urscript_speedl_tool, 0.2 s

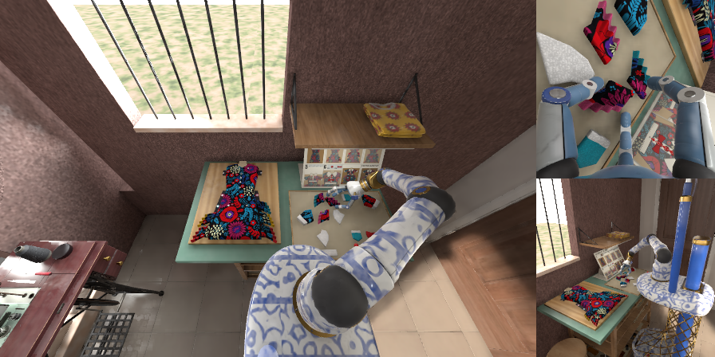R 337 782 490, -69 72 0, -28 -27 92, 70, tips 0 -43 146, 37 21 146, -37 22 147. Base. Head 0 52. Camera 829, 0 78 62, 100 0 0

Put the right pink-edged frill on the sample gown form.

speedl(in_tool([-0.005, -0.015, 0.014, 0.00, 0.00, 0.00]), a=5)
rq_move(128)
set_thumb([0.000, 0.000, 0.000])
set_index([0.000, 0.000, 0.000])
set_middle([0.000, 0.000, 0.000])
set_base([0.000, 0.000, 0.00])
set_head([0.00, 0.00])
